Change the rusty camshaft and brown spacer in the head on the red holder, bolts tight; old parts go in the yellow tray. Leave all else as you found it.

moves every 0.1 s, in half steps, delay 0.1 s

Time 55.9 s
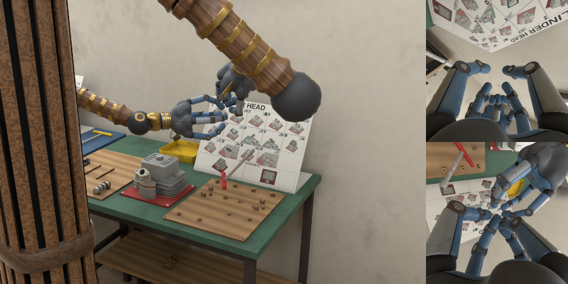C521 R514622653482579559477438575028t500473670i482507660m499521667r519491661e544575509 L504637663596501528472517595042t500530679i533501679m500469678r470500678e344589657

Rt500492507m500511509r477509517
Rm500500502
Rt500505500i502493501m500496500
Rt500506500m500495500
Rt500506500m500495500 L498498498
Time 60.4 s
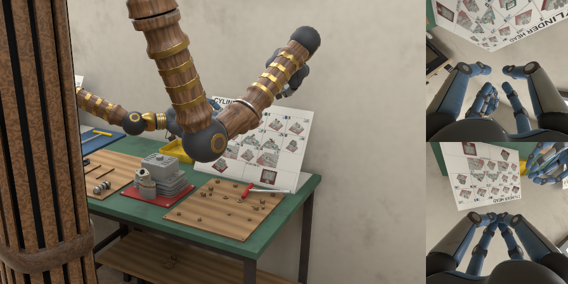C521 R554607636485565574461427556007t500487680i509501680m500514681r491501680e491606523 L503636662596500528473517595042t500530679i531500679m500469678r470500678e343589657

R535560401484508502500r505499497e468508490
R525560402484508502500t500505497e470508488
R519558402484508504500e470508488
R511554404484506506500r505500497e474506490
R505550410486506506500i495500497e476504490
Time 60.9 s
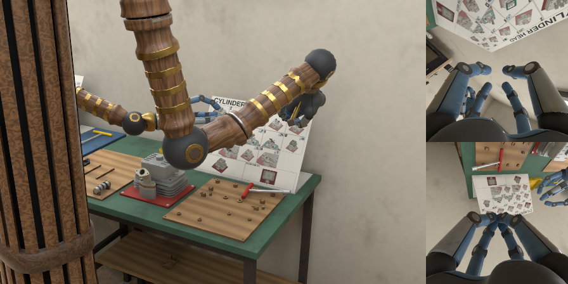C521 R561624609488574566468434568007t500487680i509501680m500514681r491501679e481609519 L503636662596500528473517595042t500530679i531500679m500469678r470500678e343589657

R501548416486506506500
R497542422486504504500m501493496
R495536428488502504500r505499497
R493530438490502506500
R493524448492502506500i495499497
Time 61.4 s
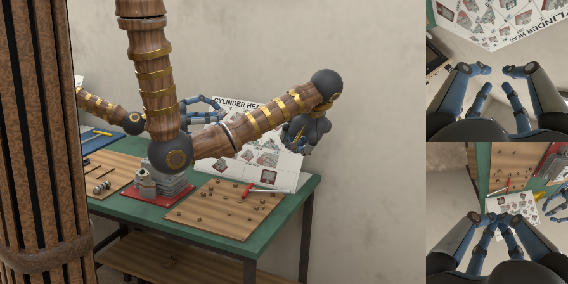C521 R560636587486580559474440575007t500487680i509501679m500514680r491501679e474610516 L503636662596500528473517595042t500530679i531500679m500469678r470500678e343589657

R491520458492502504500
R493514466494502502500t500504497
R496508476
R496504488498500502500
R498502496m500494496
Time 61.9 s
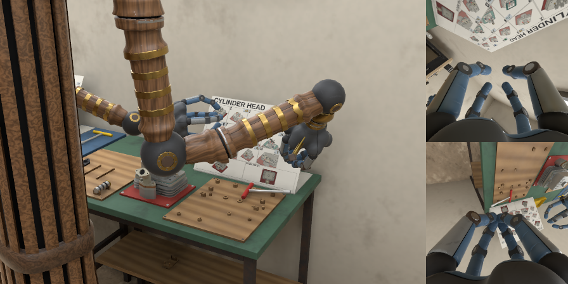C521 R558641578484582556477442578008t500487679i509500679m500514680r491500679e471610515 L503636662596500528473517595042t500530679i531500679m500469678r470500678e343589657

hold
Rt500500499i500499500m500498499r499500500
R498498498t500502499m500497499
Rt500495500i510499500m500505500r490500500 L498498492496498502500t500504500i504500500m500496500r495500500
Rt500490500i515500500m500510499r486500500 L496500474486490508500
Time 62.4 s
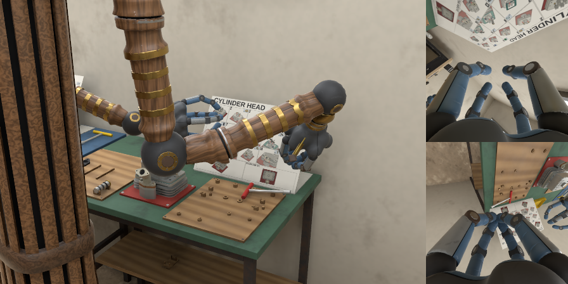C521 R558641578484582555477443579010t500485679i510500679m500515680r490500679e472610515 L503637662596501528472517594042t500531679i531500679m500469678r470500678e343589656

Rt500485500i519500500m500515499r482500500 L493500456478482514500
Rt500484499i519500500m500517499r481500500 L495498448474478516500
Rt500484500i518500500m500517500r482500500 L497498446474478518500e497530422
Rt500484500i518500500m500517500r482500500 L499500448472480518500e509524444
Rt500484500i518500500m500518500r482500500 L499502446466474521500e527524462
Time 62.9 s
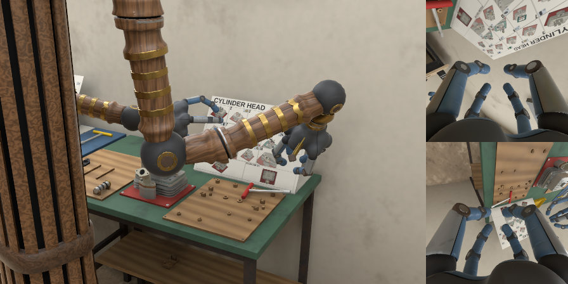C521 R558641578484582555477443579052t500463679i535500678m500535679r465500678e472610515 L501637651588521542453532583050t500534679i535500679m500465678r465500678e340597636

Rt500484500i518500500m500518500r482500500 L503508432456462525500e555536453
Rt500484500i518500500m500518500r482500500 L509514426446452525500e585548431
Rt500483500i518500500m500518500r482500500 L521520438444446517500e607548416
Rt500483500i518500500m500518500r482500500 L533524457446438509500e623542414
Rt500486500i515500500m500515500r484500500 L546530481450432501500
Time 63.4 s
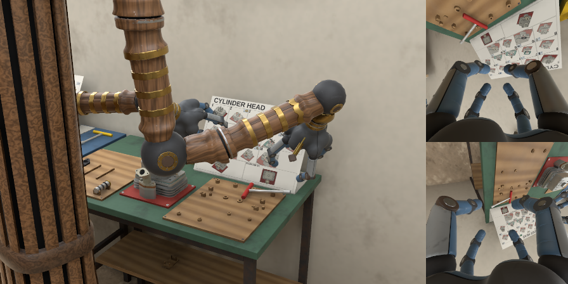C521 R558641578484582555477443579106t500437679i562500679m500562679r438500679e472610515 L503643635562558554421549537050t500535679i535500679m500465678r465500678e362608618

Rt500491500 L554534499454428495500
L556534509454426493500
L556534511454426493500
L554534511456428491500
L554534509456428491500
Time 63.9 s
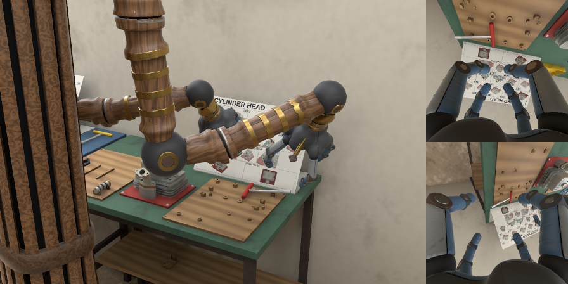C521 R559641578484582555477443579129t500425679i574500679m500574679r425500679e472610515 L518654635527580553427553457050t500535679i535500679m500465678r465500678e398609602

L554534511456428491500
L554534511456430489500
L552534511456430489500e606464486
L550534513454430489500
L552536511454430489500
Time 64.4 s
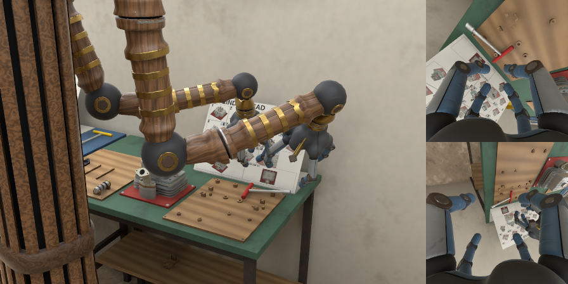C521 R559641578484582555477443579129t500425679i574500679m500574679r425500679e471610515 L533665636507596526481527406050t500535679i535500679m500465678r465500678e428600597

L550536515458430489500
L544540513462436489500
L536542509468446490500
L520540508480468492500
L504534504494488494500
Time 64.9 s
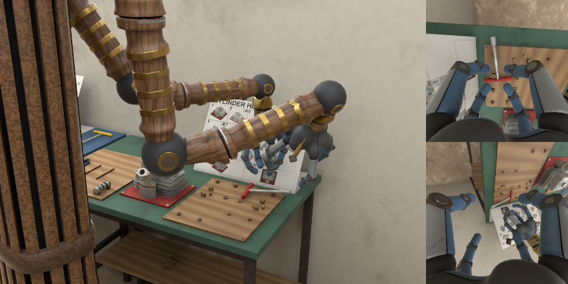C521 R559641578484582555477443579129t500425679i574500679m500574679r425500679e471610515 L546676638508600494540491409050t500535679i535500679m500465678r465500678e446591601

L496520502500498496500
L494506502
L496502502
hold
hold
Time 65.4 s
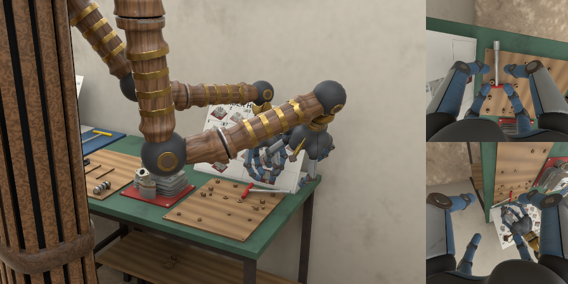C521 R558641578484582555477443579129t500425679i574500679m500574679r425500679e471610515 L547681638510599492542489410050t500535679i535500679m500465678r465500678e446591602

hold
hold
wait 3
R496498502
hold
hold
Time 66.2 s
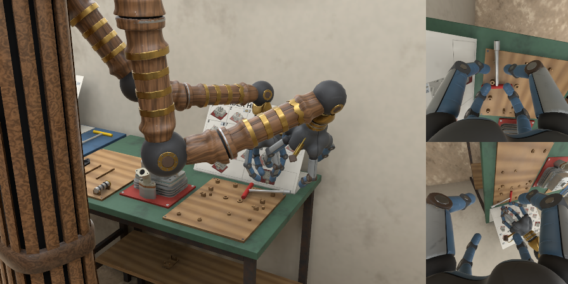C521 R558641578484582555477443579129t500425679i574500679m500574679r425500679e471610515 L547681638510599493541489410050t500535679i535500679m500465678r465500678e445591602

R496498500 L496502500
L494520498502500494500i499500500
L492538498502500490500t500494498i491500497m500508497r508500497
L494544498502500490500t500498500i498500500m500501500r501500500
L498538498502498492500t500497499i495500498m500504499r504500499
